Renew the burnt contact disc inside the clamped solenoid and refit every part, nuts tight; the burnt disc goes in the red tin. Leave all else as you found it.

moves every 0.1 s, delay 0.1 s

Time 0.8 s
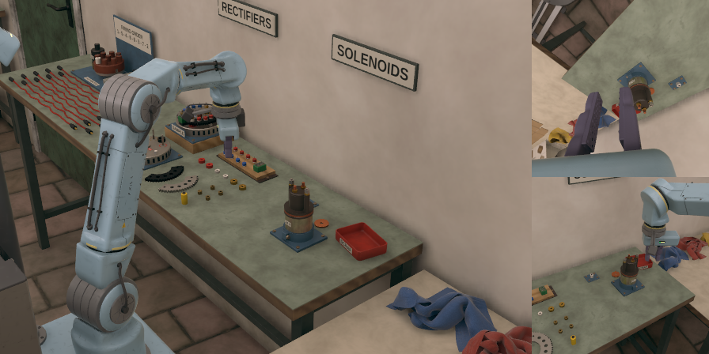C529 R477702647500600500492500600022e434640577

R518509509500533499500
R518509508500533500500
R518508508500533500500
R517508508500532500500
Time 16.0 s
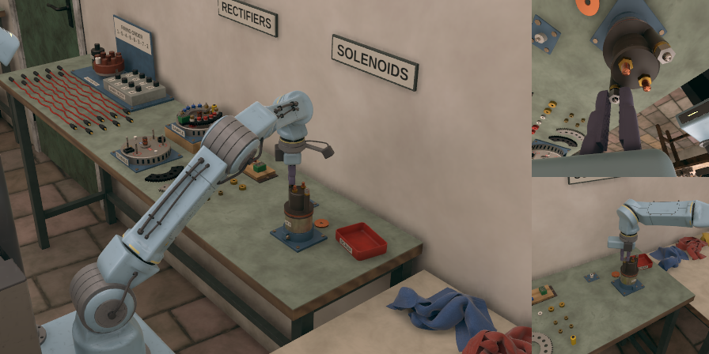C529 R516733663500600500503500400011e480669591

hold
R500500498500500500511
R500500496500502500500
R499500495500513500500
R498500498500525500500
R496500501500537500500
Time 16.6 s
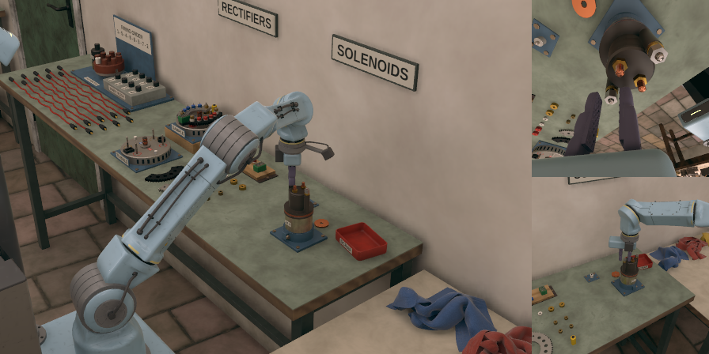C529 R516733662500600500496500400022e480668590

R495500501500546500500e493496503
R496500502500550499500e493497504
R497500503500552499500
R497500504500553500500
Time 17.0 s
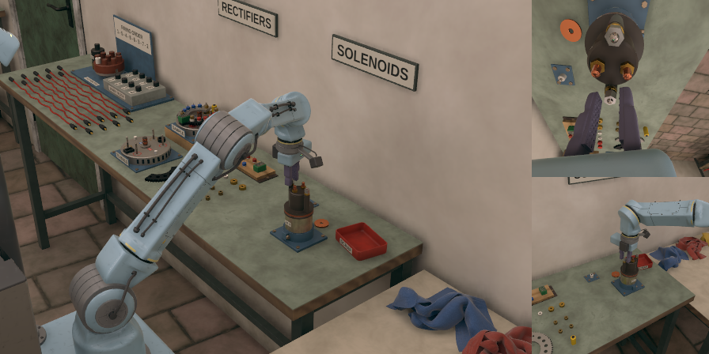C529 R514733662500600500437500423022e477667591

R497500504500552500500
R499500505500552500500
R499499505500553500500
R501500505500553500500
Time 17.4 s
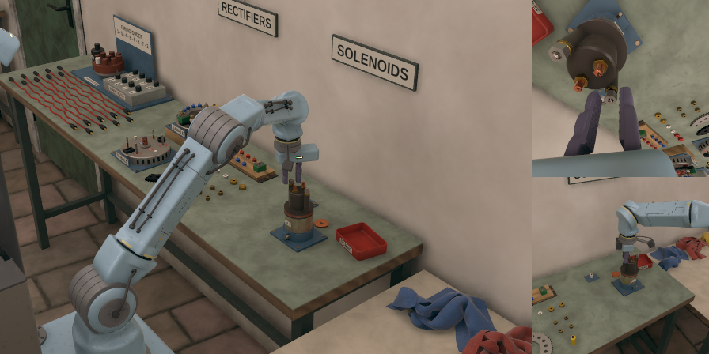C529 R513733664500600500400500491022e473665595

R502500505500554500500
R503500505499555500500
R503500504499555500500
R504500503500555500500e496502508
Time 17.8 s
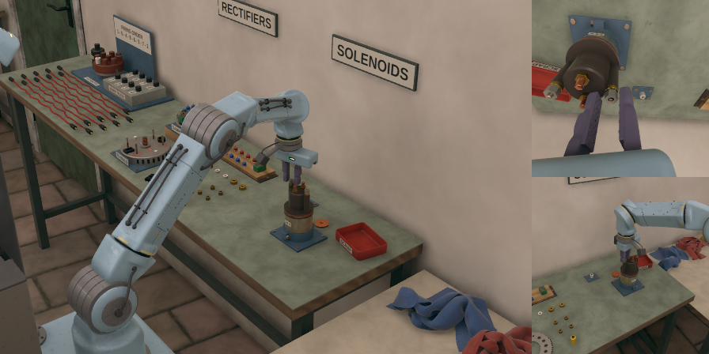C529 R514733666500600500425500566022e469666600

R505500502500555499500e496502507
R506500501500555500500
R504501501500555500500
R505500499500555500500
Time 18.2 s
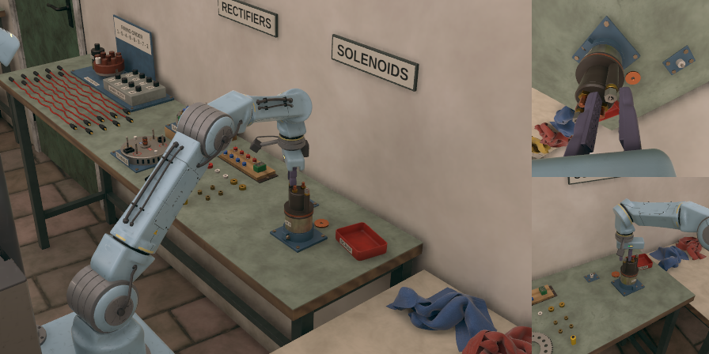C529 R515733667500600500498500600022e467667603

R504500498500556500500
R504500497500555500500
R504500496500555500500
R503500495500556500500
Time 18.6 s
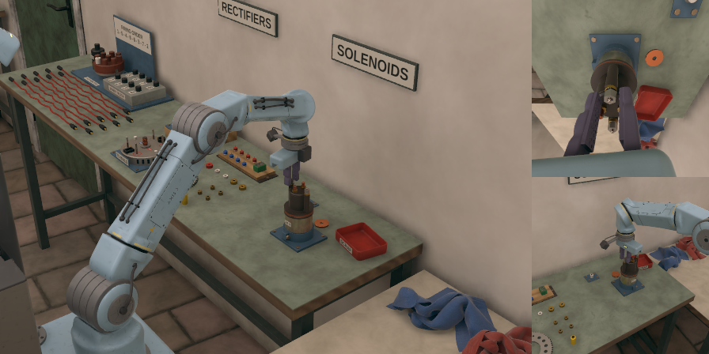C529 R517733667500600500572500570022e463667607

R501500495500556500500
R500500495500555500500
R500500495500550500500
R500500496499540500500e494499503
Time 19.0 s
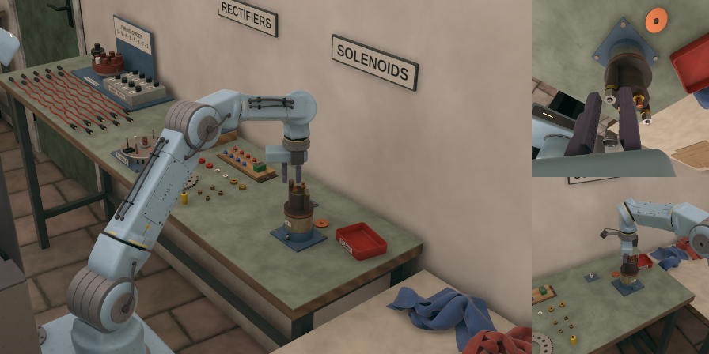C529 R518733665500600500600500494022e459667610

R499500498499527500500e497499501
R500500499500512499500
hold
R500499500500500500500
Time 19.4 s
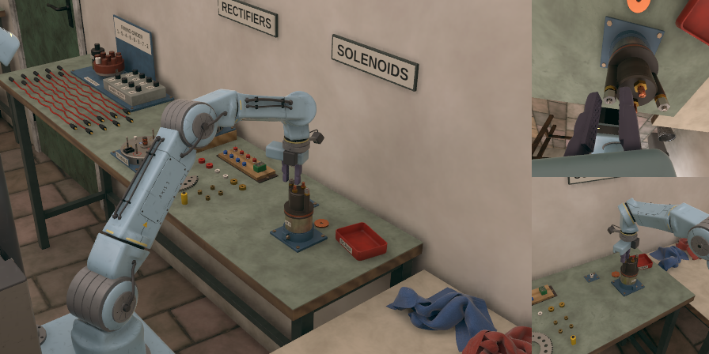C529 R518733663500600500588500453022e457666611

R500500500
hold
R499500500500500500486
R497500502
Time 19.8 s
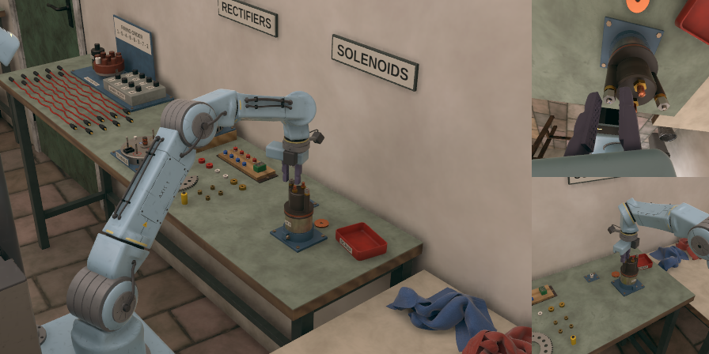C529 R518733663500600500588500453022e457666611

R496501503500494500500
R498501502500483500500
R501501501500469500495
R501501502500455500500
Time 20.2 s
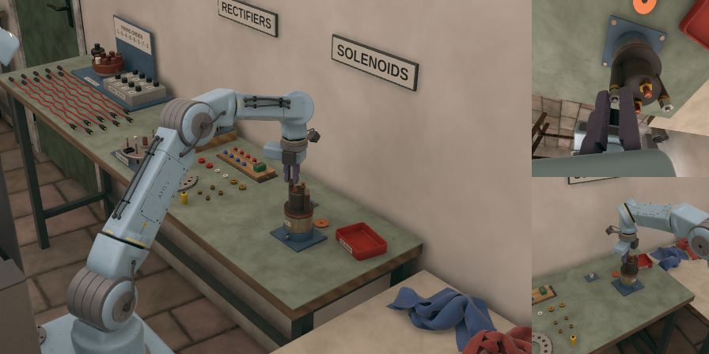C529 R517733664500600500593500463012e457666611

R500501502500447500500
R500501502500445501500
R500501502500445501500
R499501502500444500500
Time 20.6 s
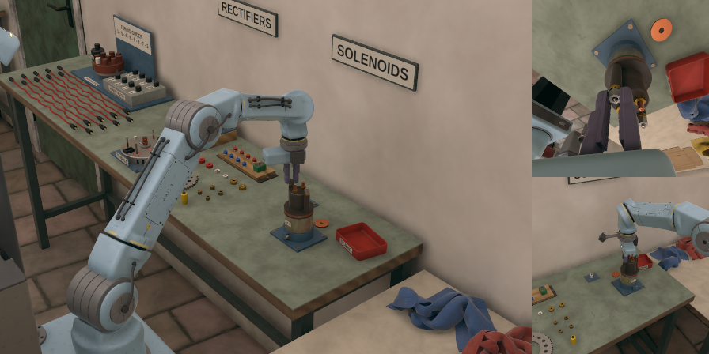C529 R517733665500600500594500535011e461666608

R499501501500444500500
R498501501500445500500
R498501500500445500500
R498501500500444500500
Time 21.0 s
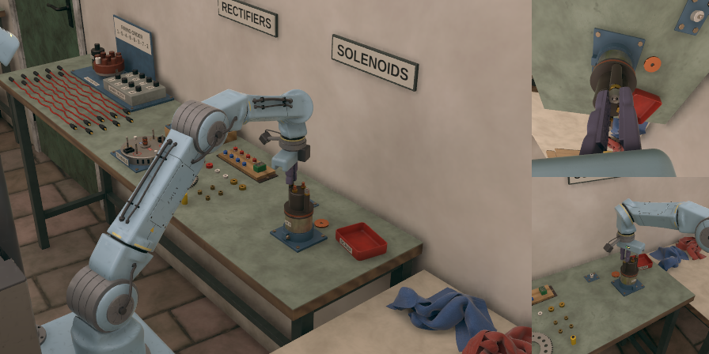C529 R516733666500600500538500593011e464666604

R498501499500446500500
R498501499500445500500
R498501498500445501500e511502490
R499500498500446501500
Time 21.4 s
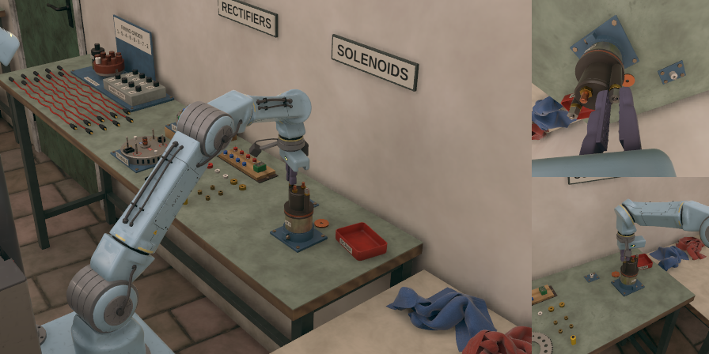C529 R515733666500600500457500590011e468665601

R499500498500447500500
R500500498500448500500
R500500497500446500500
R501500497500446500500
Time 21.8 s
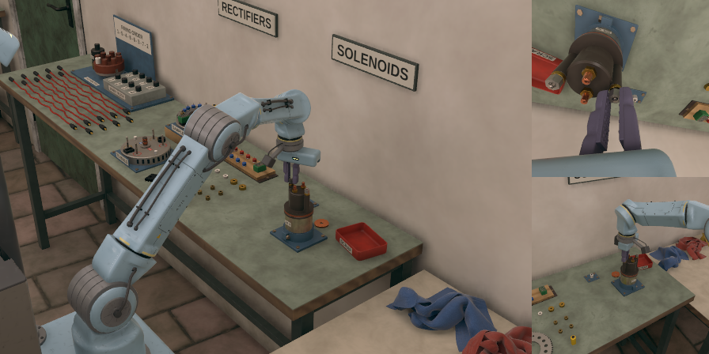C529 R514733665500600500405500532011e471666597

R501500497500448500500
R501500498501448500500
R502500498501447501500e511504491
R502500498500447501500
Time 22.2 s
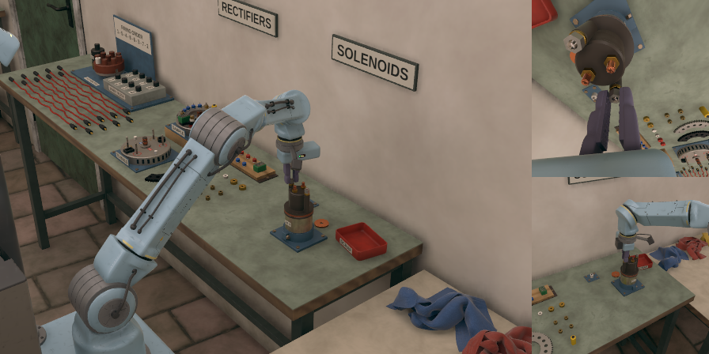C529 R514733664500600500411500455011e474667594

R502500498500448500500
R503500499500449500500
R502500499500455500500
R502500499500464500500
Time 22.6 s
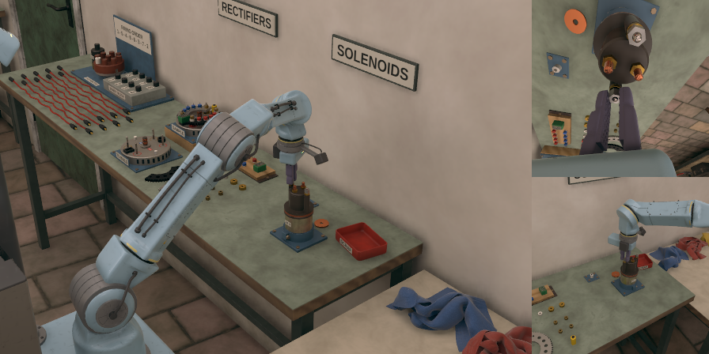C529 R515733663500600500468500405011e478668592

R501500500500479501500
R501500500500492501500
R500500500500498500500
hold
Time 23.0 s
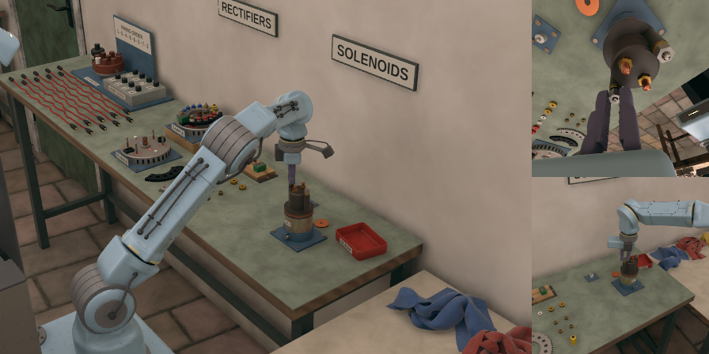C529 R516732663500600500503500400011e480670591

R500500499500500500511
R500500498
R500500496500501500500
R499500497500509500500
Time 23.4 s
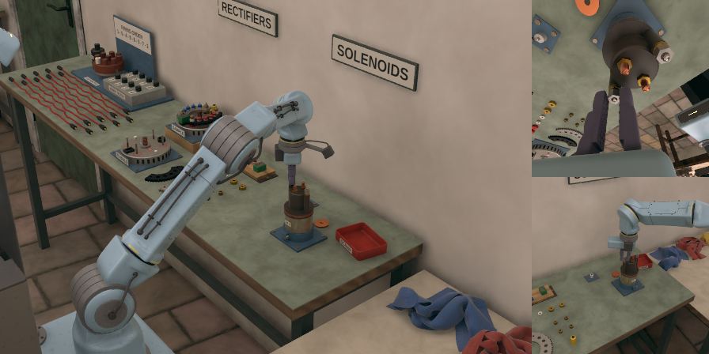C529 R516733663500600500504500400019e480669590

R498500498500521500500e499498498
R497500500500534500500
R496500501500545500500
R495500502500550499500
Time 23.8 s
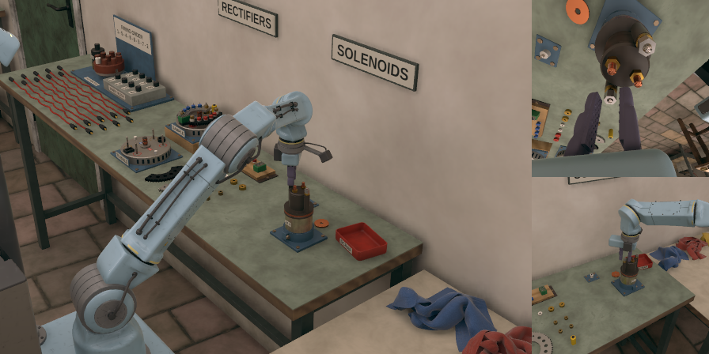C529 R515733662500600500475500403022e479668590

R496500503500551499500
R497500504500550500500
R498501504500550500500
R499500504500552500500
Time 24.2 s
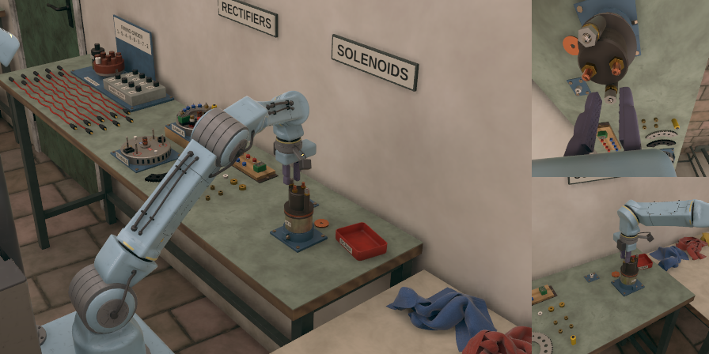C529 R513733663500600500415500447022e475666593

R499499505500552500500e494500508
R500500505499552500500
R501501505499554500500
R502500505500555499500
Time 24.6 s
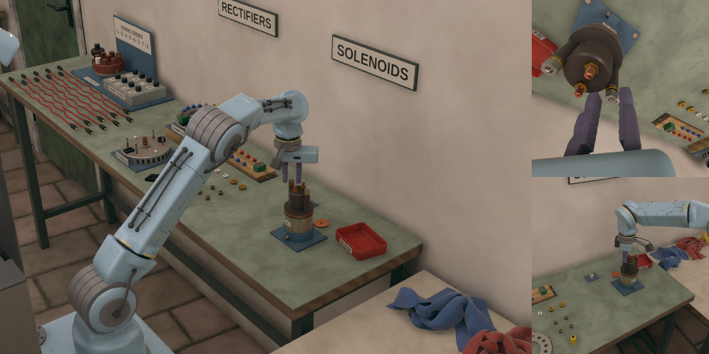C529 R513733665500600500402500522022e472666597

R503499504500555499500
R504500503500555500500
R505501503500556500500
R505500502500555500500
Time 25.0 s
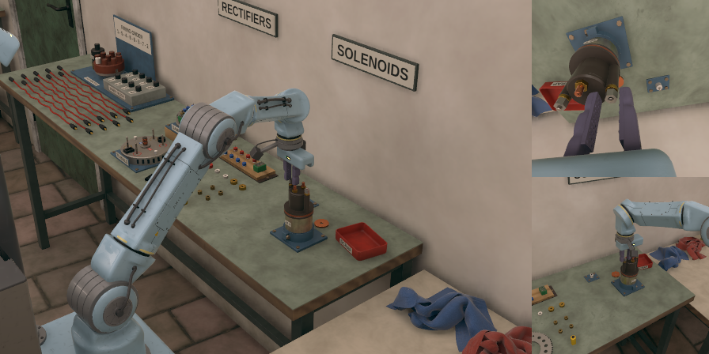C529 R514733667500600500450500587022e468666601

R505500500500554500500
R505500499500555500500e497502506
R505500498500556500500
R504500497500555500500
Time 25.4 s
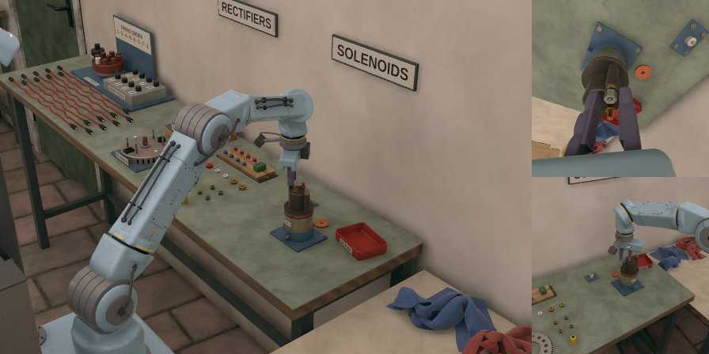C529 R516733667500600500531500595022e465667605

R504500497500555500500
R503500496500555500500
R502500495500555500500
R501500495499555499500
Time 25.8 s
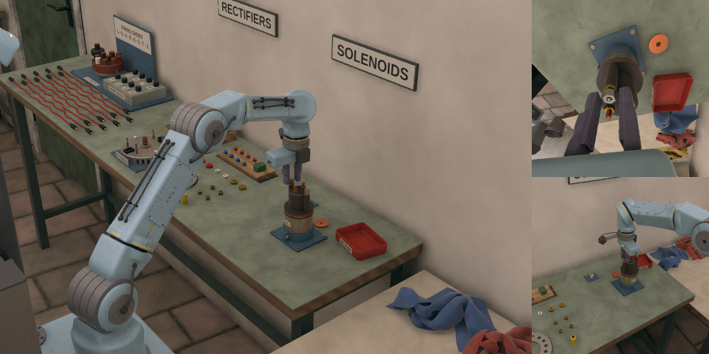C529 R518733666500600500591500542022e462667608

R500500495499553499500
R499500496500544500500
R500500497501533500500
R500500498500518500500
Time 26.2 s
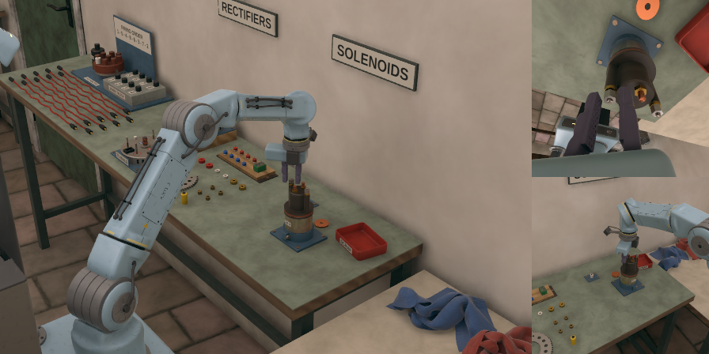C529 R518733664500600500595500468022e458667611

hold
hold
hold
R498500502500500500486
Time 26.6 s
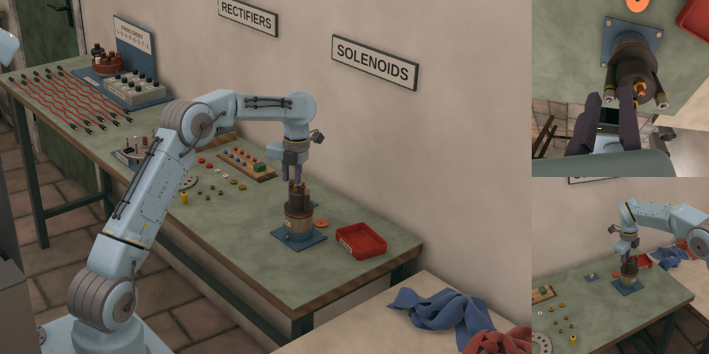C529 R518733663500600500588500453022e457667611

R496500503500498500500
R497500502501487500500
R499500501501475500500
R501500501500461500495
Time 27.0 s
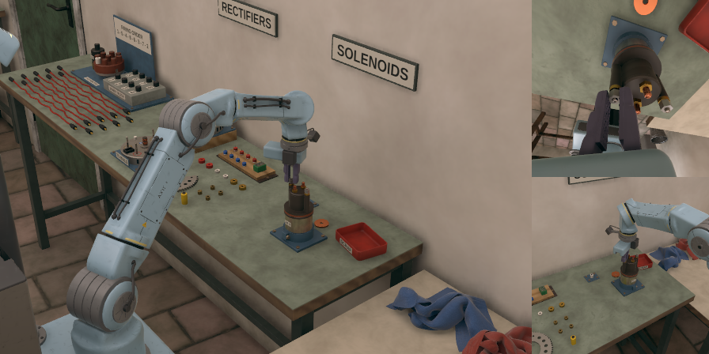C529 R517733664500600501593500464012e457666611

R500500502499449500500e512499491
R500500502500445500500
R500500502500445500500
R499500501500444500500
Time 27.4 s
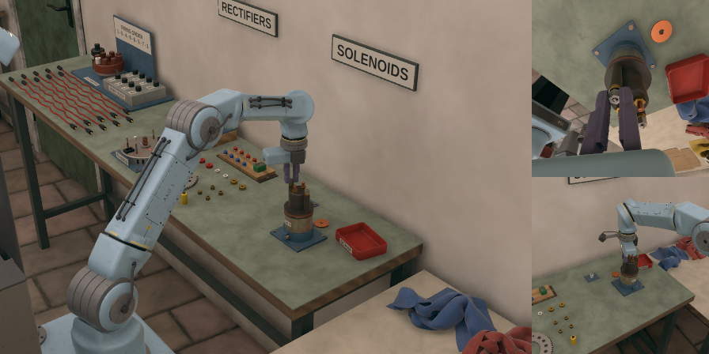C529 R517733665500600500593500537011e461666608

R499500501500445500500
R499500501500444500500
R499500500500444500500
R499500500500445500500
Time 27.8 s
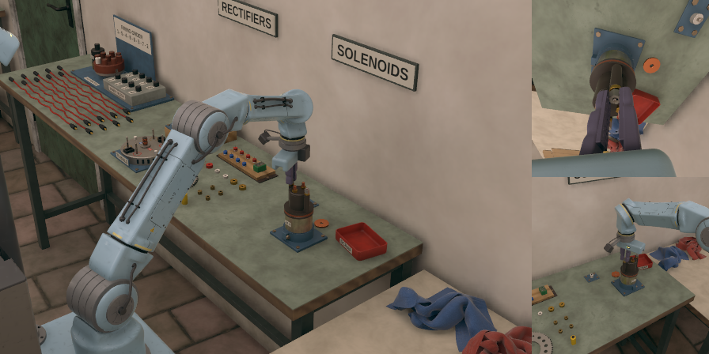C529 R516733666500600501536500593011e464666604

R499500500500445500500
R499500499500445500500
R499500499500444500500
R499500498500445500500
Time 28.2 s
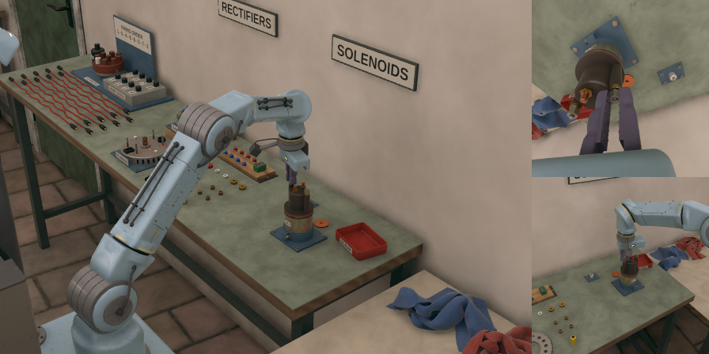C529 R515732666500600500455500589011e468666601

R500500498500445500500
R500500498500447500500e510502490
R500500498500447500500
R501500498500448500500
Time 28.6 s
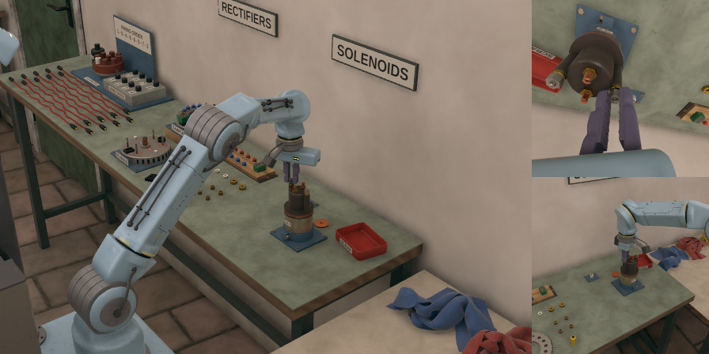C529 R514732665500600500404500529011e471666597

R501500498500448500500
R501500498500447500500
R502500498500447501500
R502500498500447501500
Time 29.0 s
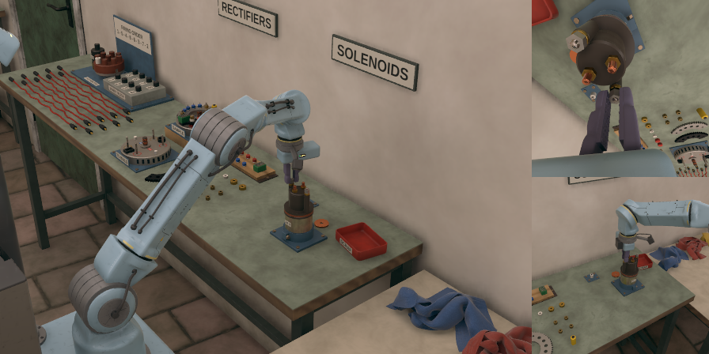C529 R514732664500600500412500452011e474667594

R502500499501449501500
R502500499501449500500e511505493
R502500499500453500500
R502500499500460500500
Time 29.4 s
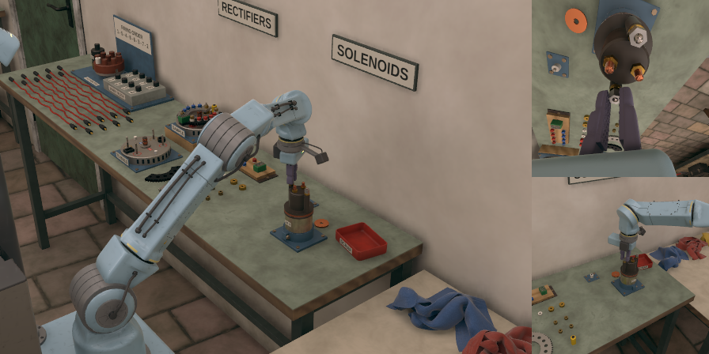C529 R515732663500600500470500405011e478668591

R501500500500472501500
R500500500500486501500
R500500500
R500500500500500500500
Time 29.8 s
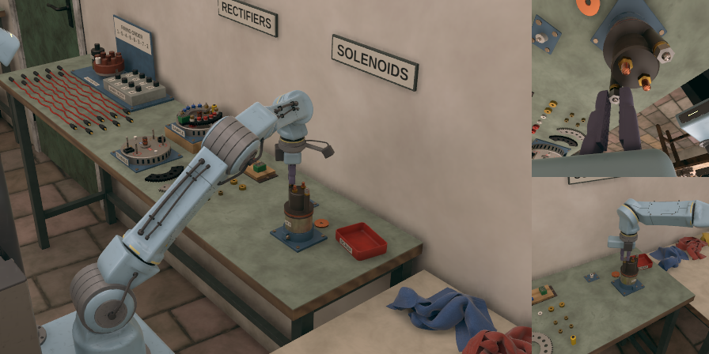C529 R516732663500600500504500400011e480670590

hold
R500500499500500500511
R500500497
R500500496500505500500
R498500497500516500500
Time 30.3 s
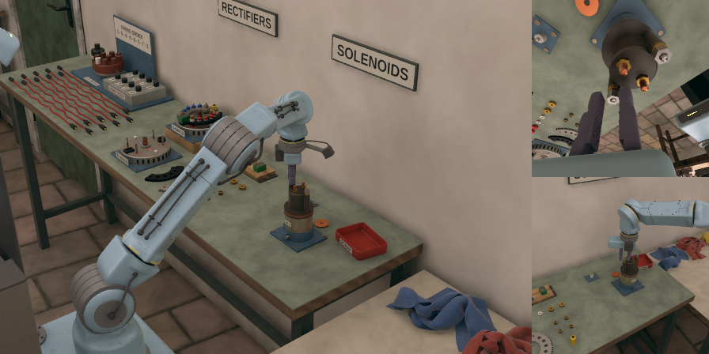C529 R516732662500600500503500400022e480669590

R497500498500529500500
R496499500500540500500
R496500502500547500500
R496500503500550500500e493497505
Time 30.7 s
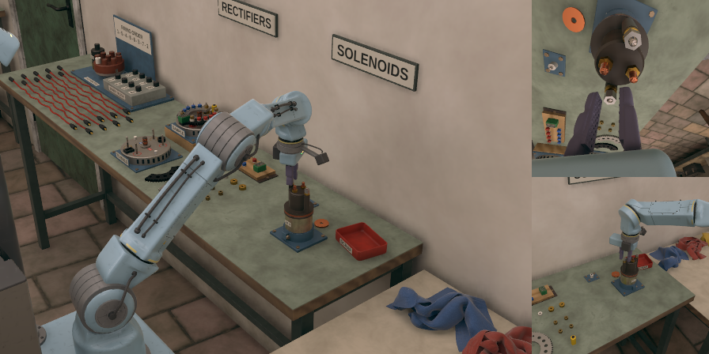C529 R514732662500600500456500410022e478667590

R496500503500550500500e493497506
R498500504500551500500e492497508
R498500505499551499500e491498509
R499500505499552499500
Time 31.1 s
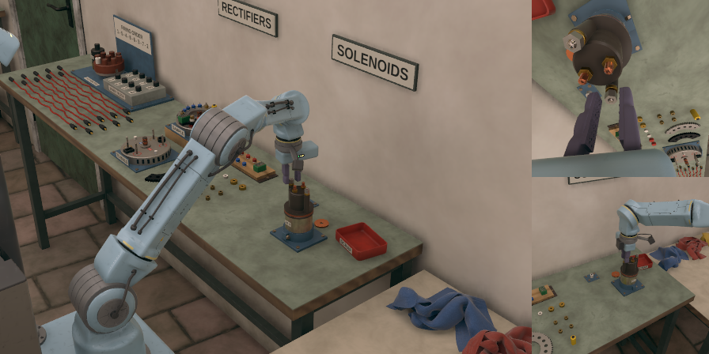C529 R513732664500600501406500466022e475666593

R500500505500553500500
R501500505500553500500
R502500504500554500500
R502500504500555500500
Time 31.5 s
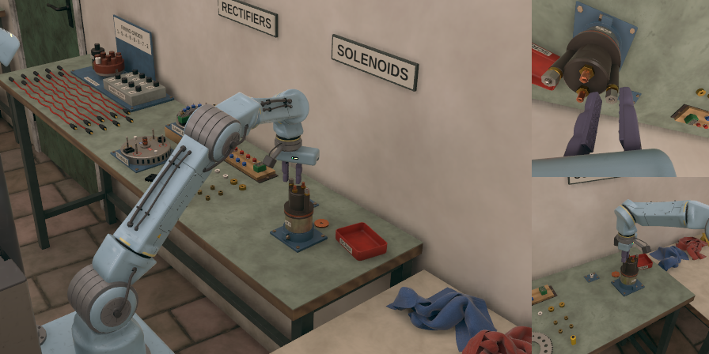C529 R513732666500600500410500543022e471666597

R504500504500555500500
R504500503499555500500
R505500502499556500500
R505500501500555499500
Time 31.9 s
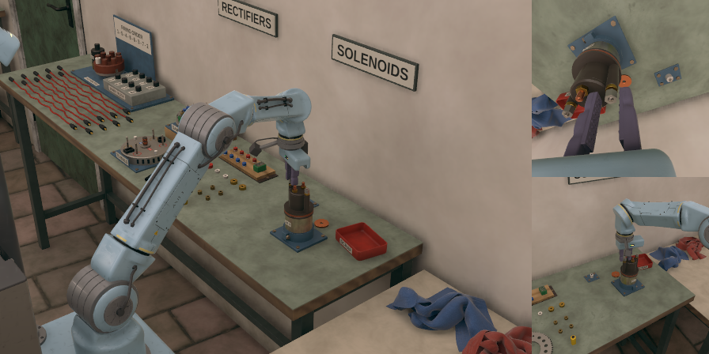C529 R515732667500600500471500596022e468666602

R505500500500554499500e496502506
R505500499500555500500
R505500497500556500500
R504500497500556500500
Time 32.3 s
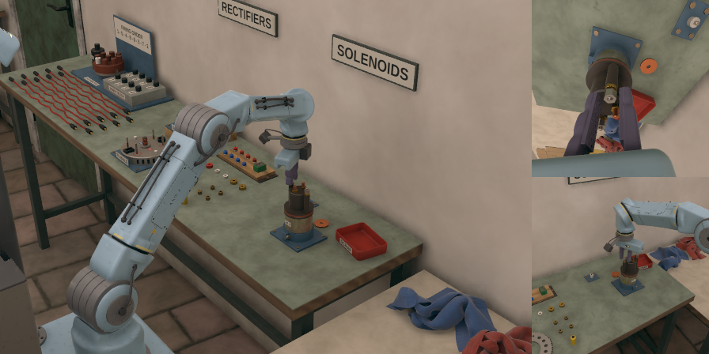C529 R517732667500600500550500586022e465667605

R503500496500556500500
R503501495500554500500
R502500495500555500500
R501499495500555499500
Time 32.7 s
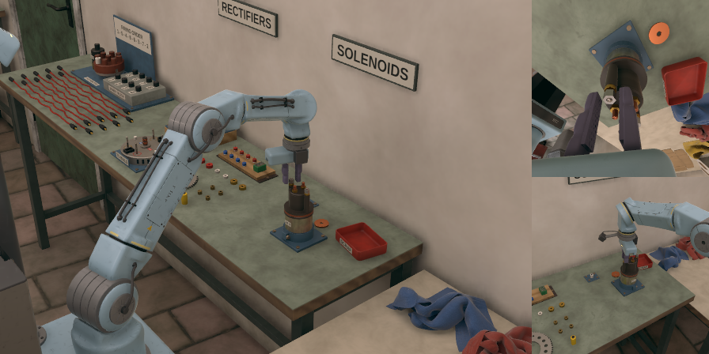C529 R518732665500600500598500521022e462667608

R500500496500548499500
R499500497500539500500
R499500497500524500500
R499500498500510500500
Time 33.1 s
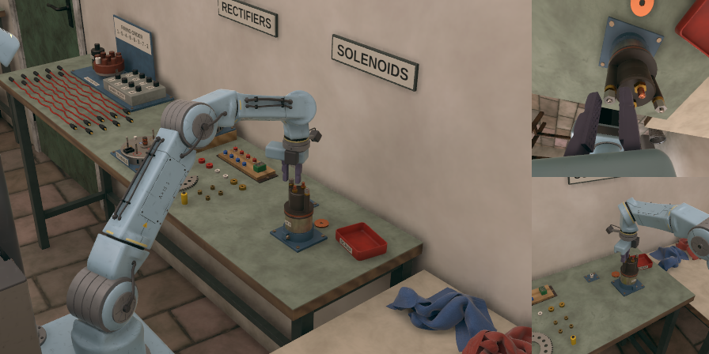C529 R518732664500600500590500457022e458667611

hold
hold
R500500501500500500486
R498500502
R496500502500498500500
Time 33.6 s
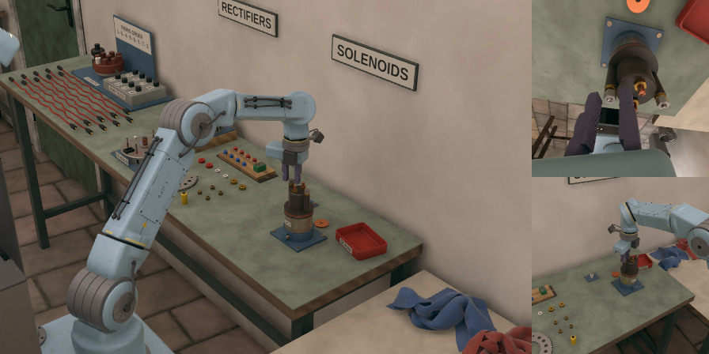C529 R518732664500600500588500453020e457666611

R497500502500487500500
R501500501500475500495
R501500501500461500500e511499492
R501500502500450500500
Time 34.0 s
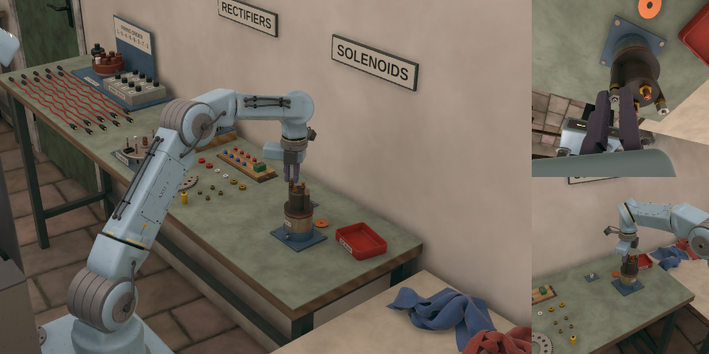C529 R517732665500600500597500477011e457666610

R500500502500445500500
R500500502500444500500
R500500502500443500500
R499500501500445500500
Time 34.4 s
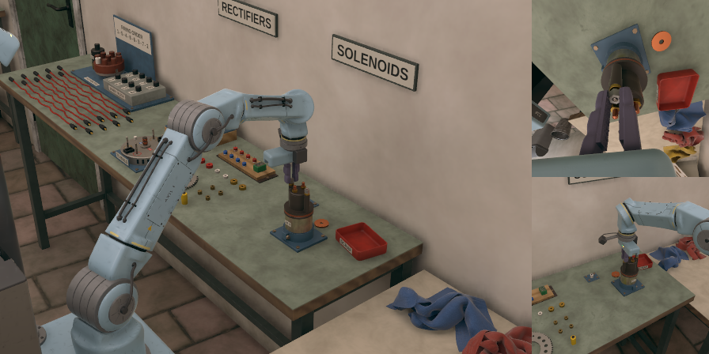C529 R516732666500600501583500556011e462666607

R499500501500445500500
R499500501500444500500
R499500500500444500500
R499500500500444500500
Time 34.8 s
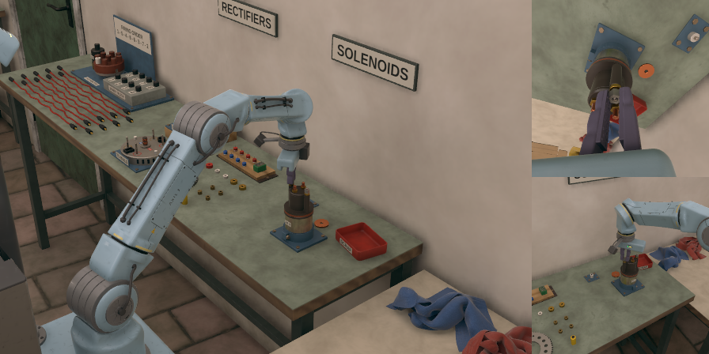C529 R515732666500600500516500599011e465666604

R499500499500444500500
R499500499500445500500
R499500498500445500500e510501490
R500500498500446500500
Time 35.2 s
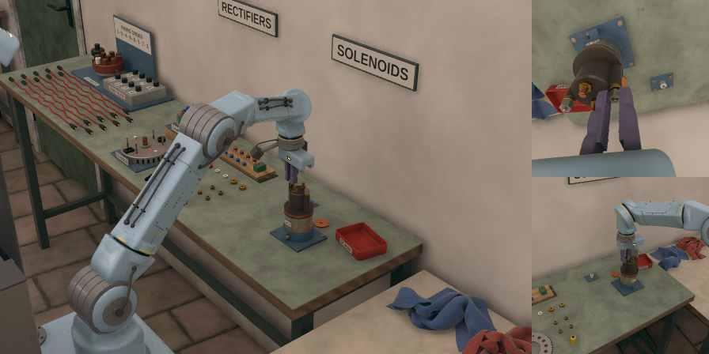C529 R514732666500600500438500579011e468666600

R500500498500446500500
R500500498500447500500
R501500498500446500500
R501500498501448500500
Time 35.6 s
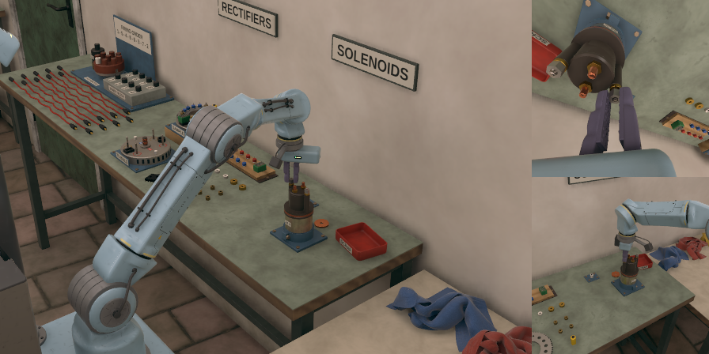C529 R514732665500600500400500510011e472666597

R501500498501447500500
R502500498500446500500
R502500498500447500500e511504492
R502500499500448501500
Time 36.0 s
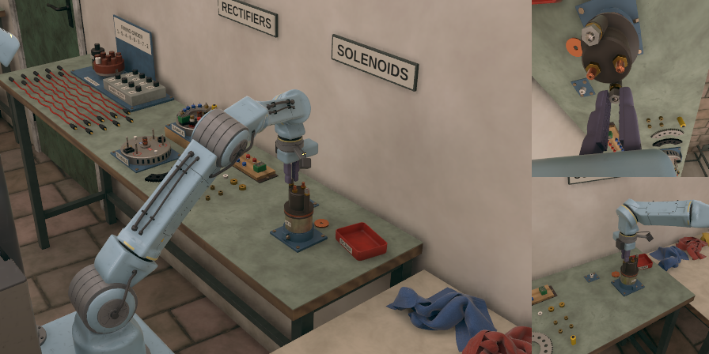C529 R514732664500600500424500435011e475667594

R502500499500449501500
R502500499500453500500
R502498499500461500500
R502498500500472501500
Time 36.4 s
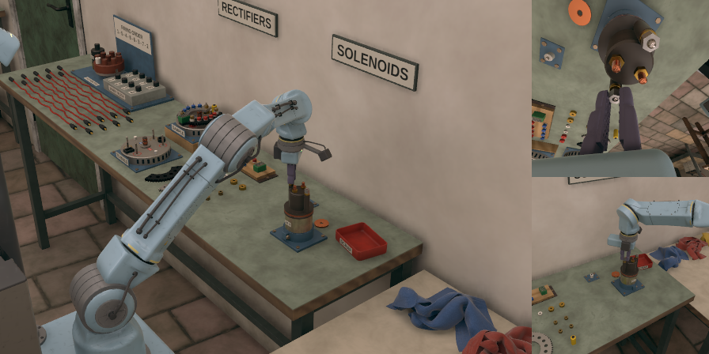C529 R515732663501600500486500401011e479669591

R501499500500486501500
hold
hold
hold
R500491500500502500500
